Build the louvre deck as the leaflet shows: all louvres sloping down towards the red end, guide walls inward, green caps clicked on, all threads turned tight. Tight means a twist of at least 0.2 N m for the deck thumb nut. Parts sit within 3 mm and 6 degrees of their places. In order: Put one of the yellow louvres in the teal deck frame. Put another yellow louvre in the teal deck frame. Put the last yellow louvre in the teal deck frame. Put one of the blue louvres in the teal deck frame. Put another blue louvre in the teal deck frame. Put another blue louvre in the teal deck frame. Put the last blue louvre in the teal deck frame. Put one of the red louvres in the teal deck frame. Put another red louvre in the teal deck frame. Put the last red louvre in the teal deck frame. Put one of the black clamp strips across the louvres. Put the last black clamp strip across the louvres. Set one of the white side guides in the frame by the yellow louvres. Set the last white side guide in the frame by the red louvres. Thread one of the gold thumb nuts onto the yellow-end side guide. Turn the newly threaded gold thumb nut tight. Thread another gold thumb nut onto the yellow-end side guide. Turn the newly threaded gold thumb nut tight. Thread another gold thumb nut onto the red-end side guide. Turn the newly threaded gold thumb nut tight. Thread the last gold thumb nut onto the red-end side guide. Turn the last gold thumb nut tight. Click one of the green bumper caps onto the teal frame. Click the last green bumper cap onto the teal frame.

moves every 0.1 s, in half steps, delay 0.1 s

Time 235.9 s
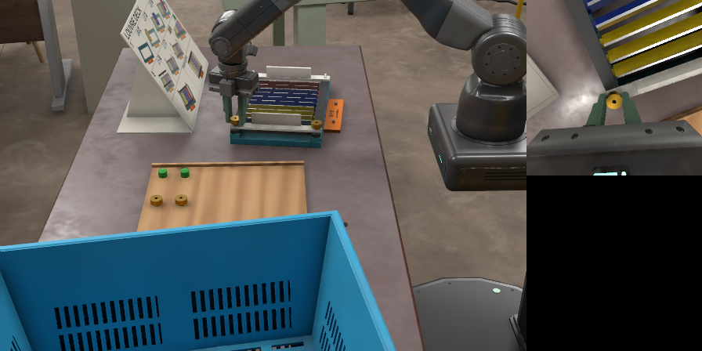C532 R483729673500600500587500450024e538601645

R501500498500614500500
R501500498500614500500
R501500498500606500500
R501500498500568500500
hold
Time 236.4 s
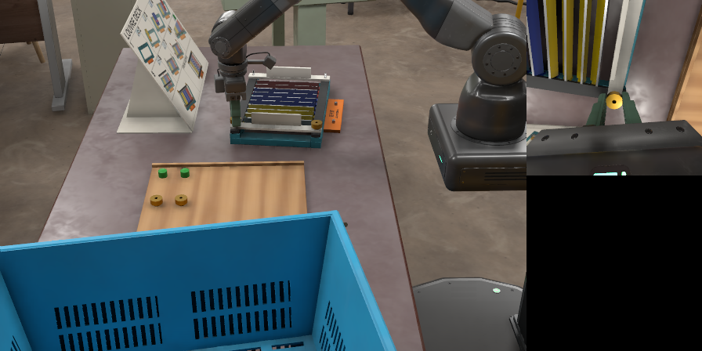C532 R483729673501600500507500400024e538602646

R501500498500504500500
hold
R501500498500500500510
R501500498500500500509
hold
hold
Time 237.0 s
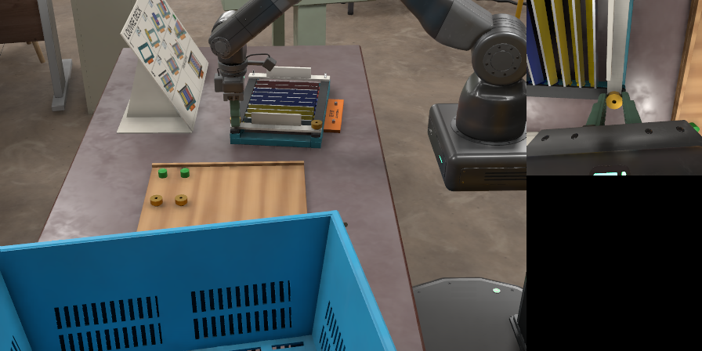C532 R483729673501600500501500400024e538602646

hold
hold
R503498500502492501500
R501498498500452503500
R501498498500410500500
R503498500500390500500
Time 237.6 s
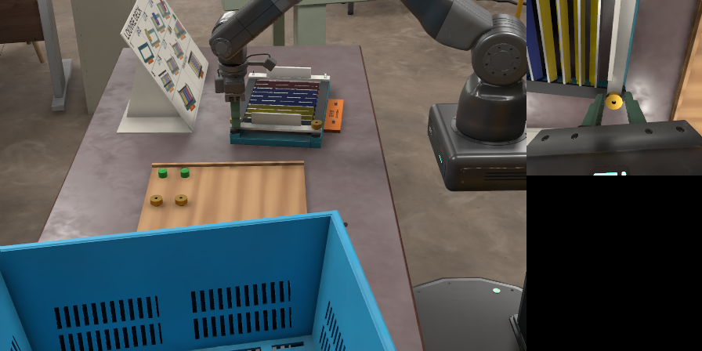C532 R483730673500600500515500401033e538601645

R503498500500386500500
R502498501500386500500
R500498500500386500500
R501498498500386500500
R501498498500386500500
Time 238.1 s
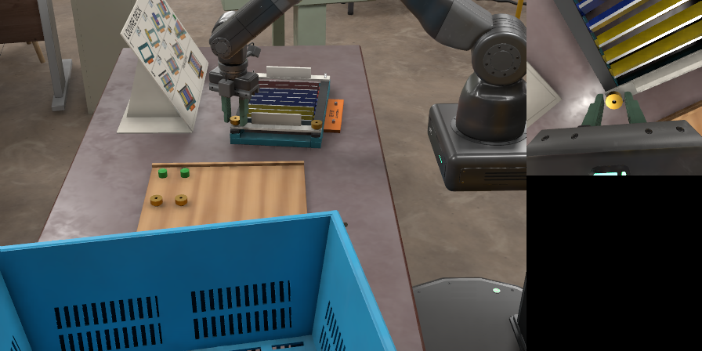C532 R483730673500600500592500462033e538601645

R503498500500386500500
R503500500500386500500
R503498500500386500500
R501498498500386500500
R501498498500386500500
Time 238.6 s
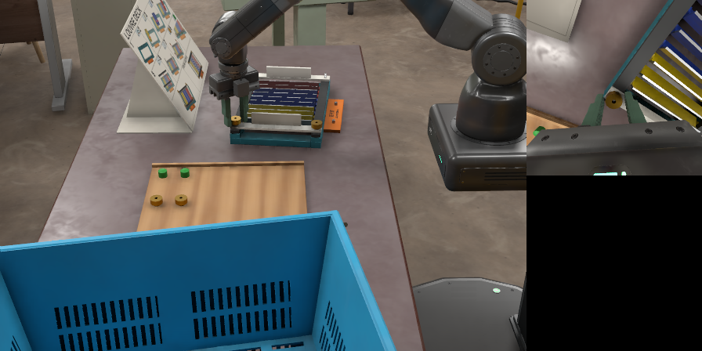C532 R483730673500600500579500561033e538601645

R501500498500386500500
R501498498500386500500
R501498498500386500500
R502498501502386501500
R502498501502386501500
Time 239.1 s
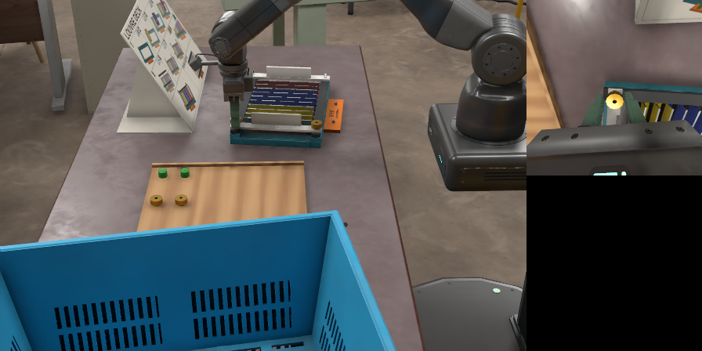C532 R483730673500600500487500599033e538602645

R503498500500386500500
R501498498500386500500
R501500498500386500500
R501498498500386500500
R503498500500386500500
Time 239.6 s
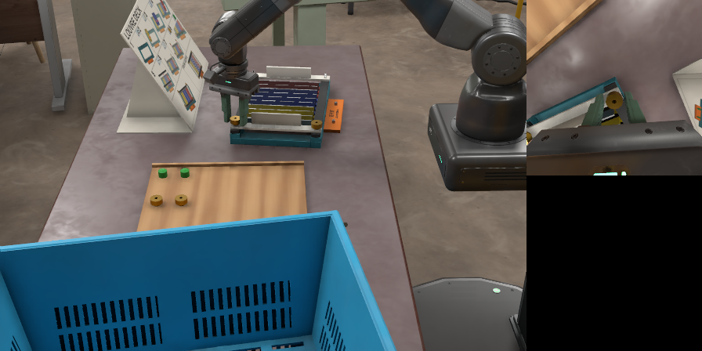C532 R483730673500600500408500538033e538601645

R503498500500386500500
R501498498500386500500
R501498498500392500500
R501498498500432500500
R502500501499474502500
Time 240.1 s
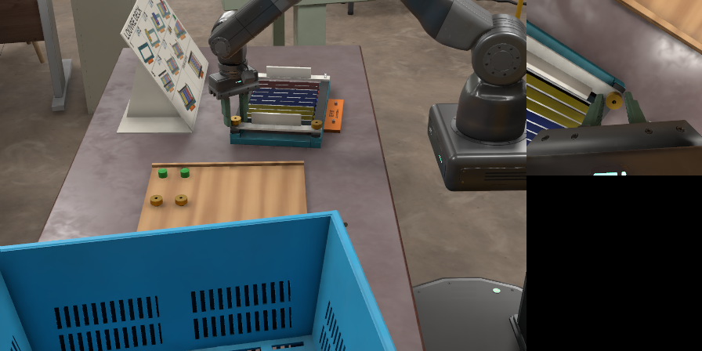C532 R483729673501600500420500441033e538602645

hold
R503498500502500501467
hold
hold
hold
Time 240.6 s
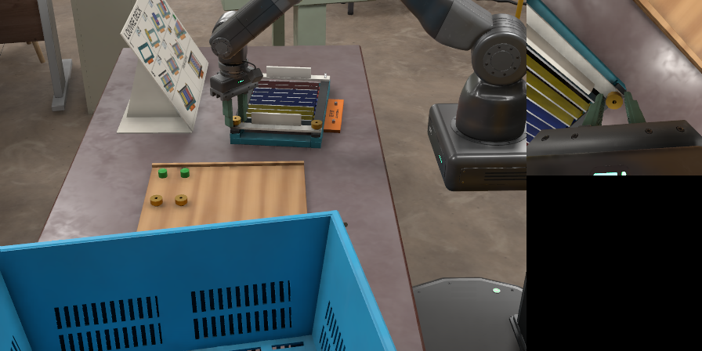C532 R483729673500600500427500432025e538601645

R501498498500508500500
R501500498500548500500
R501500498500590500500
R501500498500610500500
R503500500500612500500
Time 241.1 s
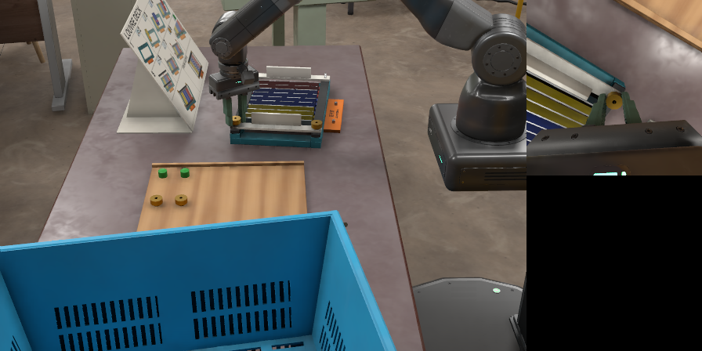C532 R483730673500600500413500450025e538601645

R503500500500614500500
R503500500500614500500
R503500500500614500500
R503500500500614500500
R503500500500614500500
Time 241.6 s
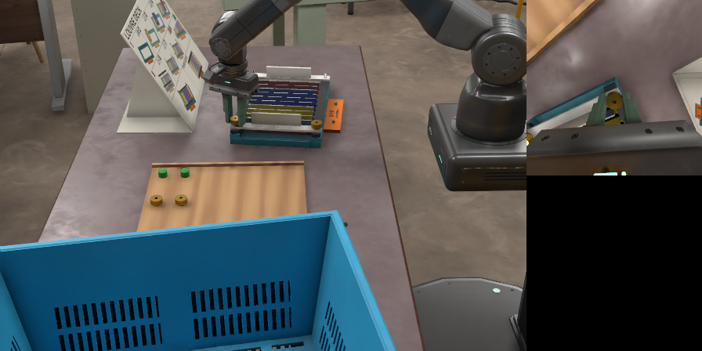C532 R483730673500600500419500558025e538601645

R503500500500616500500
R503500500500616500500
R503500500499614502500
R503500500499614502500
R503500500500614500500
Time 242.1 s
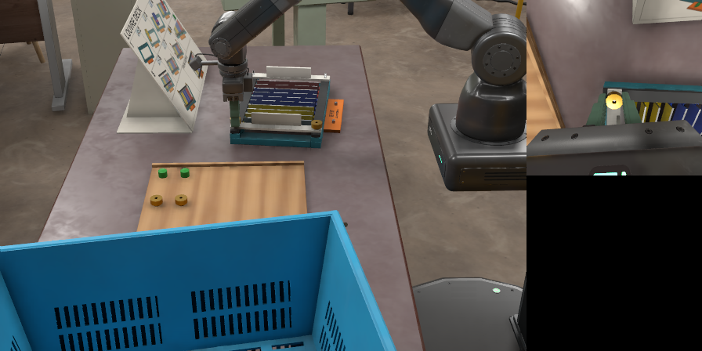C532 R483730673500600500510500600024e538602645

R502500497500614500500
R502500497500614500500
R502500497500614500500
R503500500500614500500
R503500500500614500500
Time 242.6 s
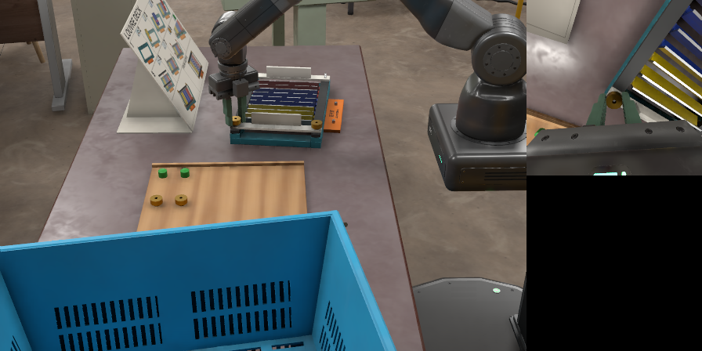C532 R483730673500600500591500541024e538602645

R501500498500614500500
R501500498500614500500
R501500498500614500500
R501500498500616500500
R501500498500616500500
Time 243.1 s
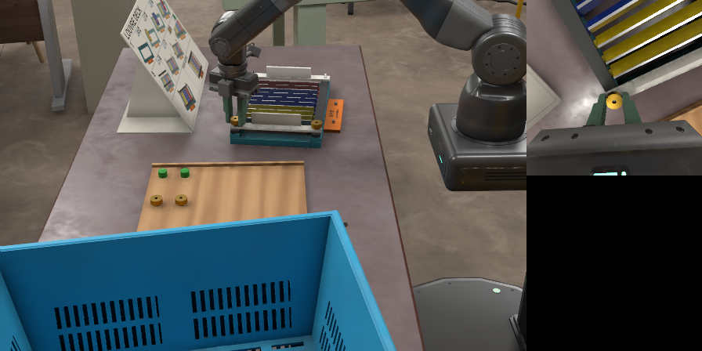C532 R483730673501600500581500442024e538602646

R501500498500614500500
R501500498500606500500
R501500498500568500500
hold
R501500498502504501500
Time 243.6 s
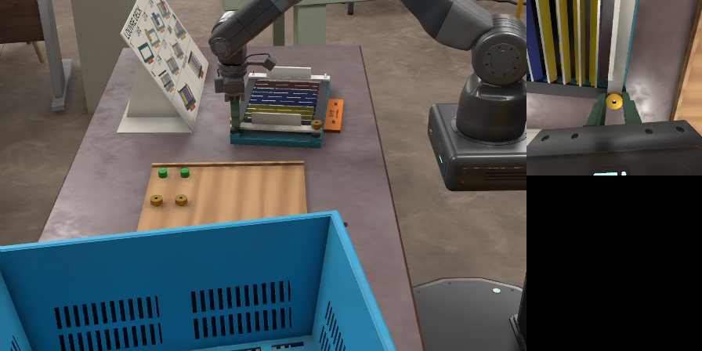C532 R483730673500600500503500400024e538602646

hold
hold
R501500498500498500510
R501500498500498500509
hold
